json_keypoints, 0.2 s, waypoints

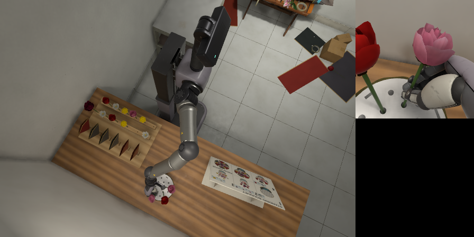R 138 -672 150, 52 -4 -85, -36 -92 -18, 0, tips 13 36 104, 17 45 105, 3 45 105, -11 40 102. Base. Camera 176 -488 1427, -10 21 -97, 90 44 1
{"arm": {"points": [74.8, -667.4, 251.9, 141.2, -662.6, 151.5, 134.1, -681.0, 148.0], "thumb": [12.7, 36.3, 104.1], "index": [17.4, 44.9, 105.0], "middle": [3.4, 45.4, 105.0], "ring": [-10.8, 39.7, 102.1]}, "base": [0.0, 0.0, 0.000]}

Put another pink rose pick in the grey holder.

{"arm": {"points": [73.3, -667.0, 253.4, 139.7, -662.2, 153.1, 132.6, -680.5, 149.6], "thumb": [12.7, 33.7, 104.2], "index": [17.4, 47.4, 105.1], "middle": [3.4, 47.9, 105.0], "ring": [-10.8, 42.2, 102.1]}}
